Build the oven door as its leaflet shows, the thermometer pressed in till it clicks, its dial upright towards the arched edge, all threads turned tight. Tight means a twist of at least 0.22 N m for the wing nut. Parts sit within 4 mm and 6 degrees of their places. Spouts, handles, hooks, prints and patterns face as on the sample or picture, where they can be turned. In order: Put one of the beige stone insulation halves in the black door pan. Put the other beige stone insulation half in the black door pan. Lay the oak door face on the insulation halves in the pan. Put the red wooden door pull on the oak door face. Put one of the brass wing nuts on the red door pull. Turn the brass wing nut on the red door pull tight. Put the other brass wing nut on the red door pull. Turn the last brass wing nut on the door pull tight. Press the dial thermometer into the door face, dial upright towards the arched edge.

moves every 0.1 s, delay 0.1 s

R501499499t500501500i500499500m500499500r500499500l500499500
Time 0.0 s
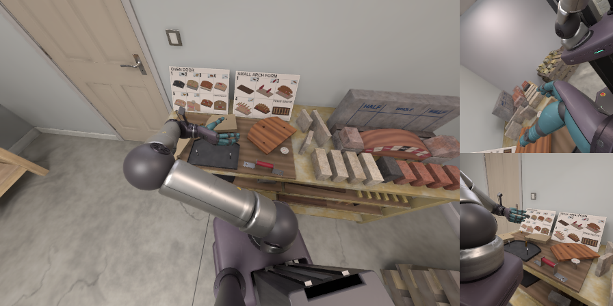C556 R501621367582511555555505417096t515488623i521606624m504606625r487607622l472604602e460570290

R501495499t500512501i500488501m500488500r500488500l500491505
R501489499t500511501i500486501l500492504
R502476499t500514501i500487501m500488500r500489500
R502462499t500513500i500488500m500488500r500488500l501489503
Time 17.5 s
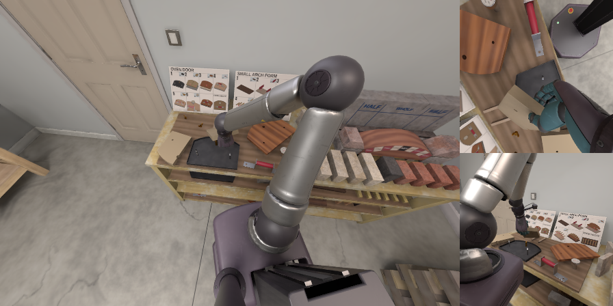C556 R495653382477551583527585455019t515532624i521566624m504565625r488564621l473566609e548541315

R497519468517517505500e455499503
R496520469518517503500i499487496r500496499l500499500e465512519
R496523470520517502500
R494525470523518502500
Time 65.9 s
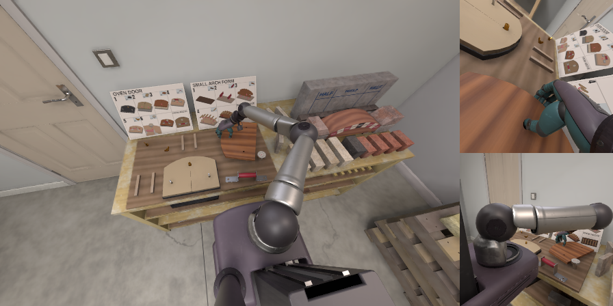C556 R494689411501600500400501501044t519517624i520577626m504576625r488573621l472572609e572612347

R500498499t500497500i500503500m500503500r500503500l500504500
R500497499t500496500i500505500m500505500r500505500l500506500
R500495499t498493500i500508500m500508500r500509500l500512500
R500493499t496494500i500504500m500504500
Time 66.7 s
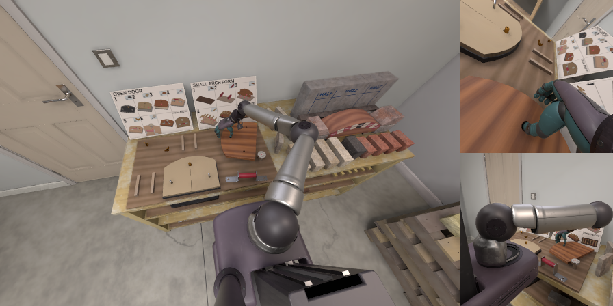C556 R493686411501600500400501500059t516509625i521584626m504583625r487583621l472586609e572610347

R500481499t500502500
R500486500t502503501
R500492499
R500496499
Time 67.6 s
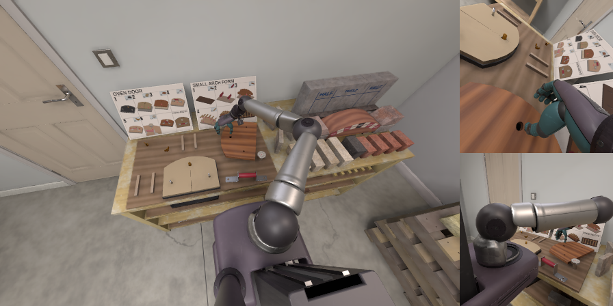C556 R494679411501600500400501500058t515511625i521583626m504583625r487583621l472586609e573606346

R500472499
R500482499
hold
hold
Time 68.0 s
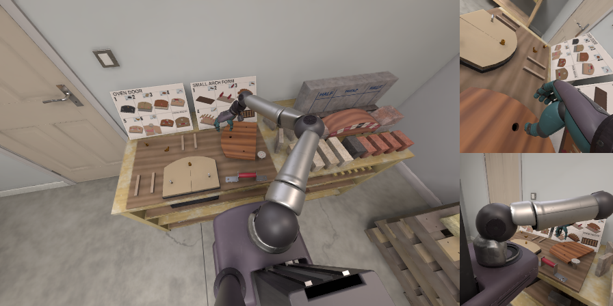C556 R493672411501600500400501500058t515511625i521583626m504583625r487583621l472586609e573602346

hold
hold
R500498499
R500492499e501497500
R500483499e501488500
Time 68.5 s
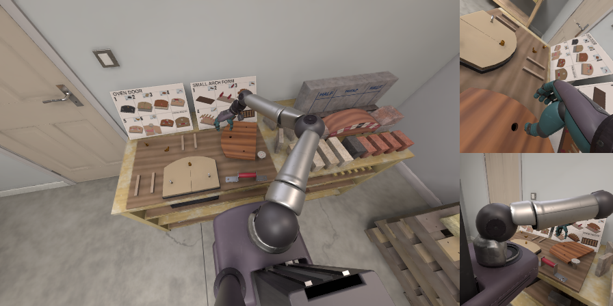C556 R493671411501600500400501500058t515511625i521583626m504583625r487583621l472586609e573601346

R501473499e501478500
R500466499e500470500
R500464499e499467500
R500465499e499468500
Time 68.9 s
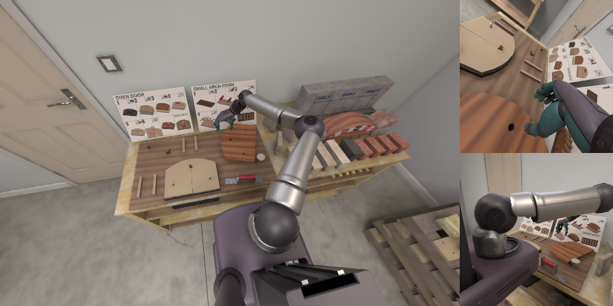C556 R494671411501600500400501500058t515511625i521583626m504583625r487583621l472586609e573603346

R500469499e499471500
R500472499e499474500
R500476499e500476500
R500476499e499476501
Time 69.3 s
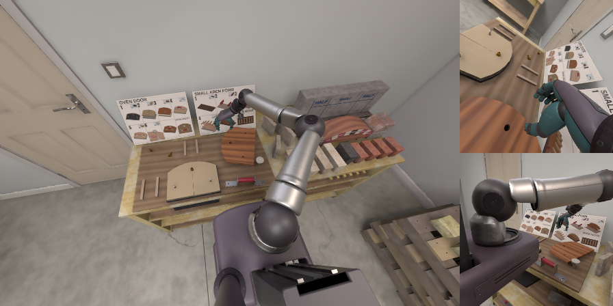C556 R494669411501600500400501500058t515511625i521583626m504583625r487583621l472586609e573602346

R500480499e499478501
R500486499e499484501
hold
hold
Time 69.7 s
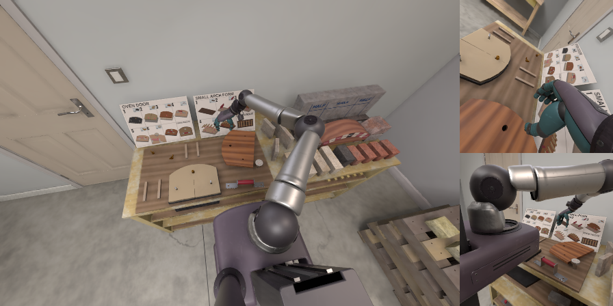C556 R494671411501600500400501500058t515511625i521583626m504583625r487583621l472586609e573602346

hold
hold
R496512499498502490500t500503500i500497500m500497500r500497500l500497500
R492526500497504480500t501508499i500496499
R488538501495506471500t500503500
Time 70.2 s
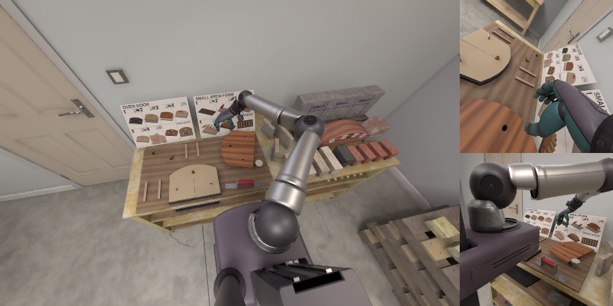C556 R493672411502600500400502500057t515511625i521583626m504582625r487583622l472585609e572602346

R487542502495507467500t501511498i500494499m500496499
R487543502495508465500t500498500i500501500m500499500
R488543502496508465500
R488542502496507468500i500503501e420525512
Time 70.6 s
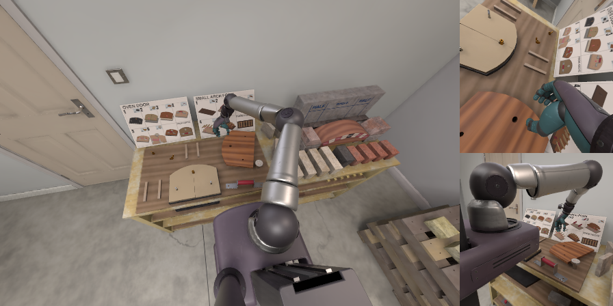C556 R491685411534594492406535506043t516520624i521577625m504578625r487580622l472583609e553598353

R490540501497506472500m500501500e428533507
R493530500498504480500
R496520500499502487500
hold
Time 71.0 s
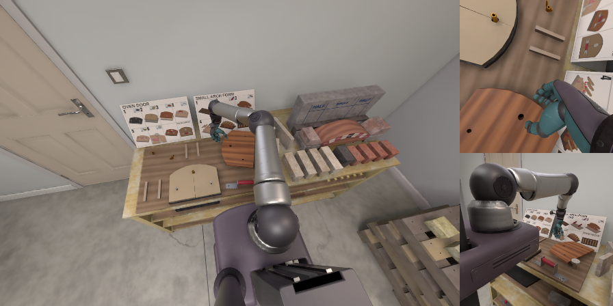C556 R489697412561578484423563510051t515514624i521580626m504580625r487580622l472583609e530606356

R500504499
hold
hold
hold
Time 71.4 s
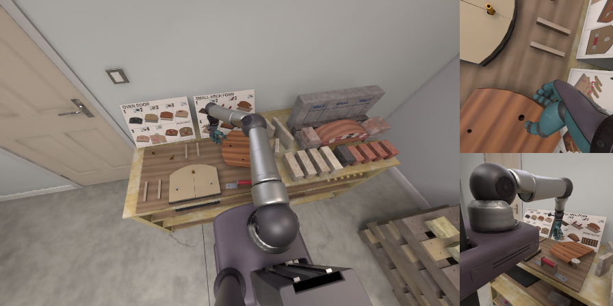C556 R488700412565574484426567510051t515514624i521580626m504580625r487580622l472583609e526609356

hold
hold
hold
R502499499
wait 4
R501503500
R502507499
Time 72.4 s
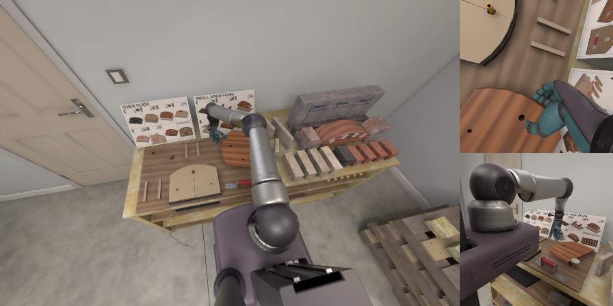C556 R489700412565574484426567510051t515514624i521580626m504580625r487580622l472583609e526609356

R503515499
R504522499
R504527499
R505528499
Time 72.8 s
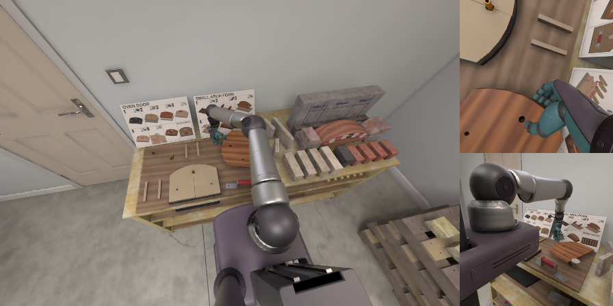C556 R489704412565574484426567510051t515514624i521580626m504580625r487580622l472583609e525611356

R507523498
R509516498
R512508498
R513503498
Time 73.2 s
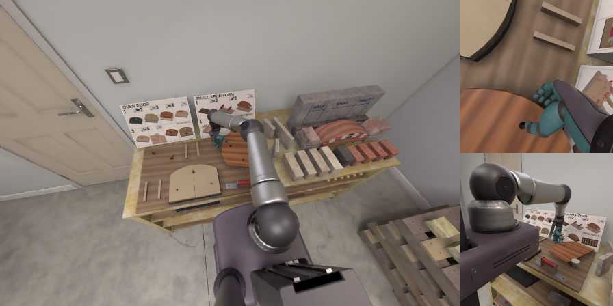C556 R491712412565574484426567510051t515514624i521580626m504580625r487580622l472583609e525616356

R512501498
R510501498
hold
hold
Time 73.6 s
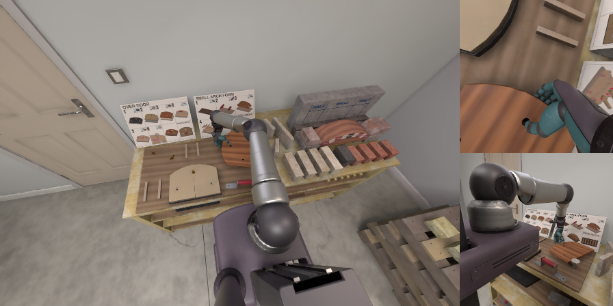C556 R494712412565574484426567510051t515514624i521580626m504579625r487580622l472583609e528616356

hold
R503500498t500505500m500496500r500495500l500496500
hold
Rt500505500m500495500r500499500l500496500
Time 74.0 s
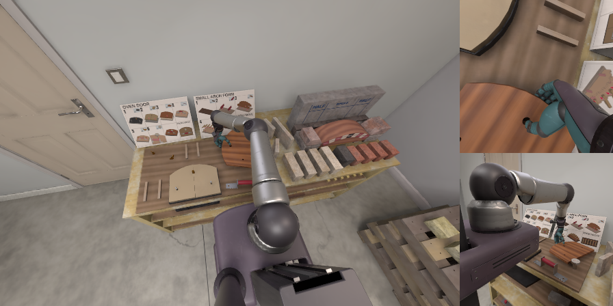C556 R495713411565575484426566510048t515516624i521580626m504577625r487578622l472580609e528615356

Rt500504500m500495500r500501500l500495500
Rt500504500i500501500m500501500
Rm500501500r500501500l500501500
Rt500504500l500502500
hold
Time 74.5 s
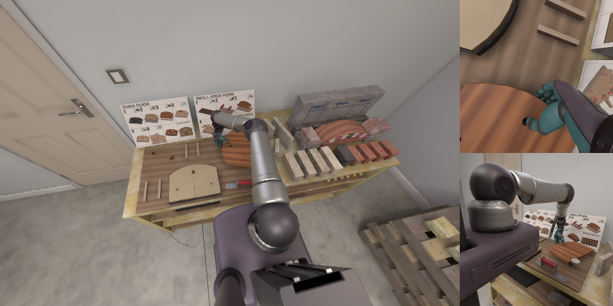C556 R495713411565574484426567510041t515522624i521580626m504576625r487579622l472578609e528615356

Rt500504500
Rt500503500
Rt500503500
Rt499503500
Rt499503500
Rt500503500
Rt500503500
Rt500503500
hold
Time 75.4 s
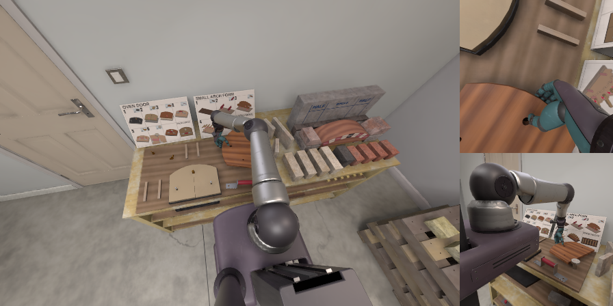C556 R495713411565574484426567510033t515531624i521580626m504576625r487579622l472578609e528615356

Rt500502500
Rt500503500
hold
Rt500503500
Rt500505498i500495500m500498500r500499500
Rt502519492i500488498m500494498r500497500l500499500
Rt504530485i499480496m500490497r500495499l500498500
Rt504531484i499480496m500490497r500495499
R501499499500500499500m501490497r501495499l500498500
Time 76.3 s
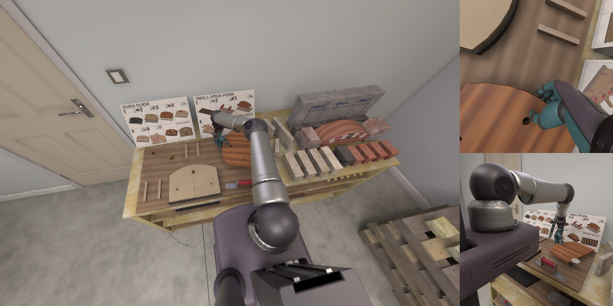C556 R495713411565574484427567510024t515537623i521578625m504574625r487578622l472578609e528615356

R501498500501500499500t504529486i500480496r501495499l500498500
R501495500501499497500m501489497l501497500
R502490500501499495500t503527487r500495499
R502484499501498491500
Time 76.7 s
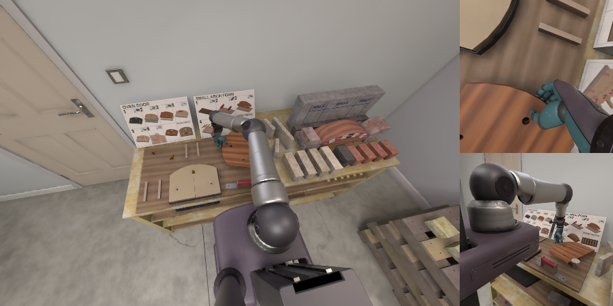C556 R495712411568571484429570510021t516539622i521576625m504573625r488577621l472576609e526615356

R503480498501498488500
R505474498501497485500t503526487i499483496m500488496r500494499l500498500e483491497
R507469498501497485500t504523488i499484496m500487496l500497500
R510465498500497488500
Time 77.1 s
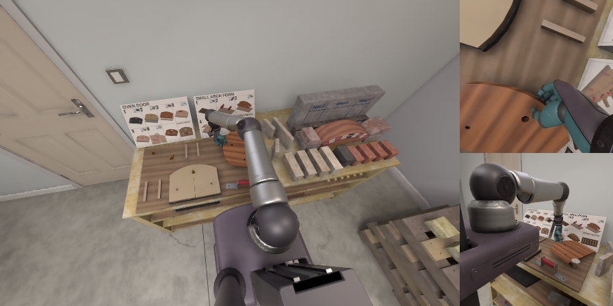C556 R496706411577562486439579509012t515545620i521572625m504573625r488576621l473575609e521613355

R512461497t504520490r501493499l500497500
R514458497501499499500
R515456497502499505500i500485497m500487496r500494499l500497500
R517456497502500511500
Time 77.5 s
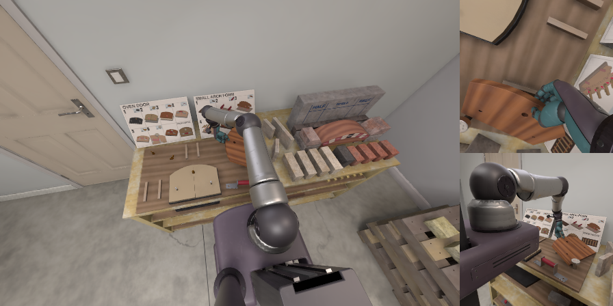C556 R500695410584554488447584507010t515545621i521570624m504571625r488573621l473571609e521606355

R517456497502500516500t504523489r500495499e551459494
R517458497503500520500t504524488i499486496m500488496l500498500
R517460497503500522500
R516462497504500524500t504526487i499485496m500487496l500498500
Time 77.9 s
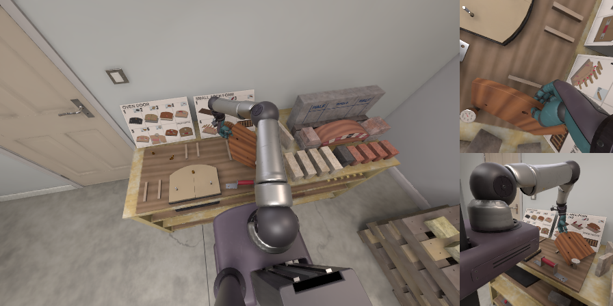C556 R505683410575565490435576508011t515544622i521569625m504570625r488571621l473569609e535592354

R515463497504501524500
R513463497504501524500
R512463497503501524500t504527486i499484495m501486495l500498500
R511463498503500523500
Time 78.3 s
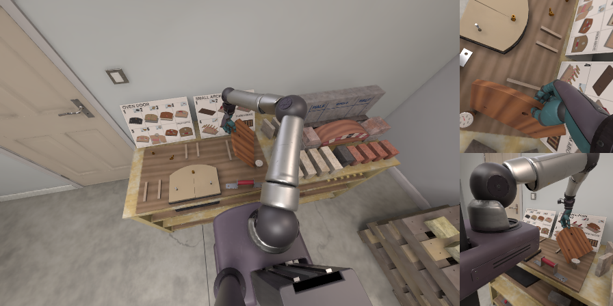C556 R509673409556582493418557511010t515544622i521569625m504570625r488571621l472568609e554583348

R510463498503500522500e545498481
R506463499503500519500
R503463499502500516500
R501466499502500511500t501528485i500482495r500498500
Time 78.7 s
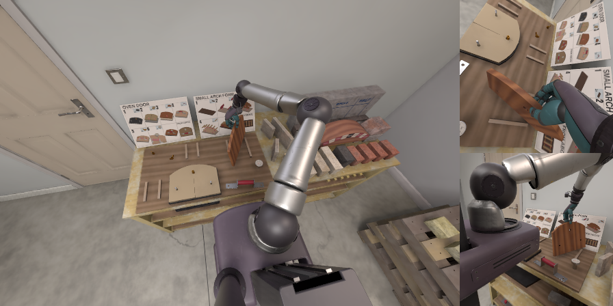C556 R511662409535594496407535512011t518543623i520570625m504568625r488567620l472566609e568581342

R499470499501501508500
R498478499
R498484499
R498490499500500501500t500527485r500498500
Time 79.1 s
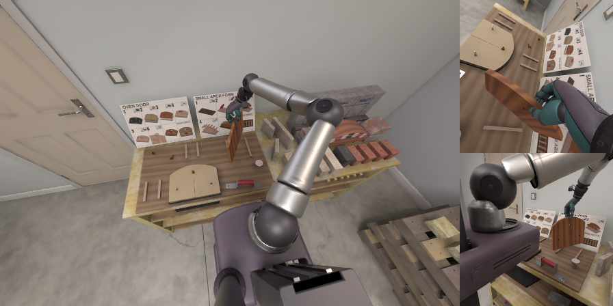C556 R510653409524597497404525513010t517544623i520570625m504568625r488566620l472566609e573579338

hold
hold
hold
hold
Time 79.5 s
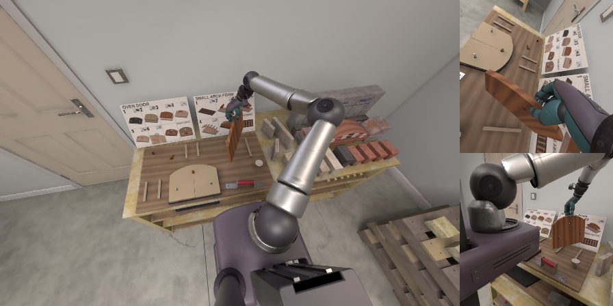C556 R510651409524597497404524513010t517544623i520570625m504568625r488566621l472566609e573578338

Rt499527486r500497500
hold
hold
Ri501481494r500496499
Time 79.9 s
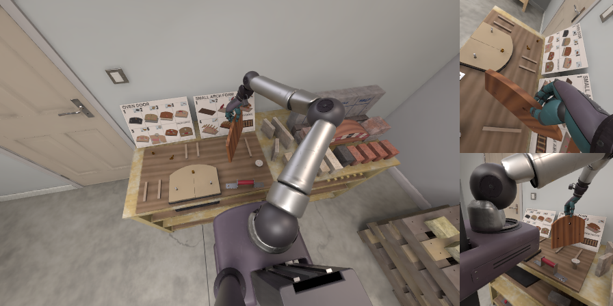C556 R510651409524597497404524513010t517544623i520570625m504568625r488565621l472566609e573578338

hold
hold
R498495496
R496491494500502500500t499528485i499483495r501496499
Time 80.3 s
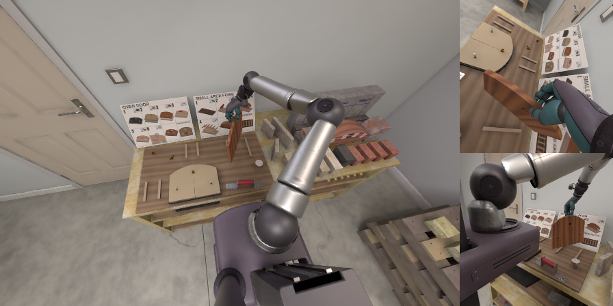C556 R510651409524597497404524513010t517543624i521570625m504568625r487565621l472566609e573578338

R494486490500503500500
R491483486500505500500
R487480479500507500500
R483477473500509500500e500477486
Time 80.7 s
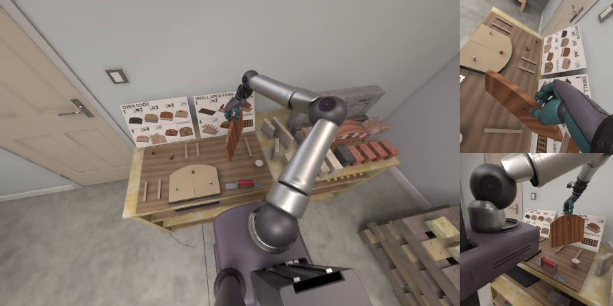C556 R508649407523597496404524516010t517543624i520570625m504567625r488565621l472566609e573576336

R479474467500511500500
R476473461499513500500
R472474456500515500500t498527485r500496499
R469477452500517500500
